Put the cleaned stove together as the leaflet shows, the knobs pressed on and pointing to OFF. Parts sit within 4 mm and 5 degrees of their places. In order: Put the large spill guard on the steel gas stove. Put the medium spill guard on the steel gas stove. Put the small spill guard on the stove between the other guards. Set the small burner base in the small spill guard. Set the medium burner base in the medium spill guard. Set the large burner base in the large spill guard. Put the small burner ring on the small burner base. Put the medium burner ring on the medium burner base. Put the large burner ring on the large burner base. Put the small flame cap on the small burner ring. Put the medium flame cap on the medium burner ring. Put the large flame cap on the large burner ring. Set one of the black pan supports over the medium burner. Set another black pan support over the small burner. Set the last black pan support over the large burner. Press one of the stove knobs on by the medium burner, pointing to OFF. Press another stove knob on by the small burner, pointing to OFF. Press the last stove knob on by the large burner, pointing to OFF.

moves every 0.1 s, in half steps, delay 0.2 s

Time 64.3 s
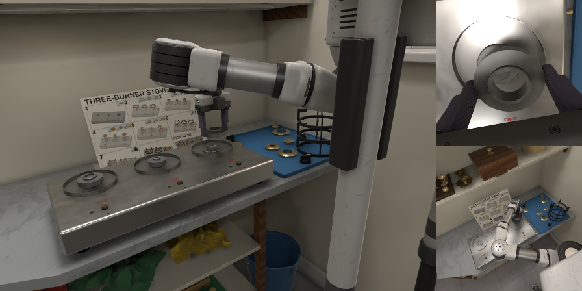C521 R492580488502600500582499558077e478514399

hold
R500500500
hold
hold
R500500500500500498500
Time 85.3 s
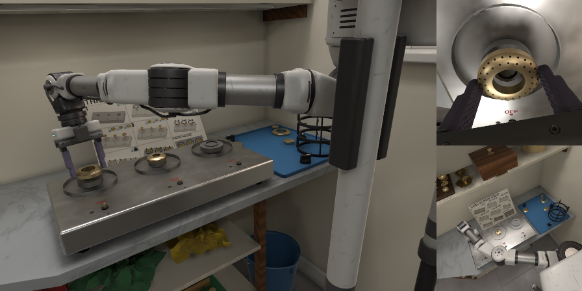C521 R409585433516598485574498567070e476524395

R500510500
R500510500
R500510500500500502511
R500508500
hold
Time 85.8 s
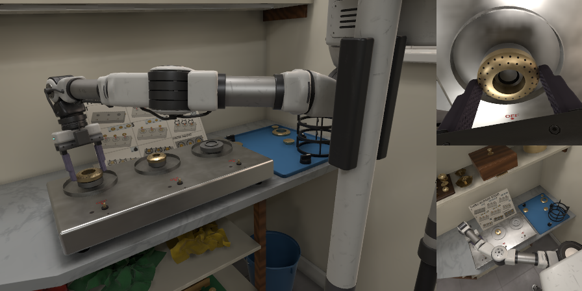C521 R408588433515598485574499567070e476526395

hold
hold
hold
R502476501
R508452506
R529436526500498500500
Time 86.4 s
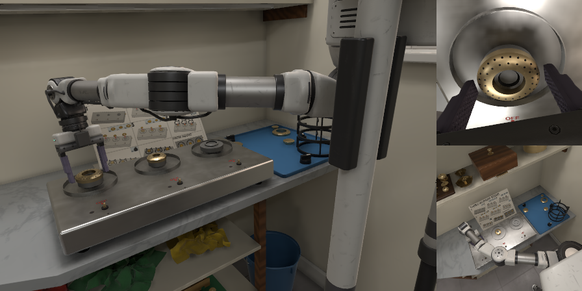C521 R409587433515598485574499567081e476525394

R554442549500496502514
R577462568502494501500
R587484576502492501500
R591500582502490501500
R591504584502490501500
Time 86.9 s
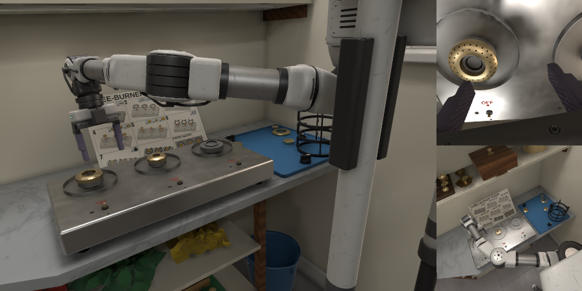C521 R422576445514598486572499570095e477517389

R593506583502492501500
R593506581502492501500
R591506582504492501500
R591506582504490501500e498508525
R591506584502490501500
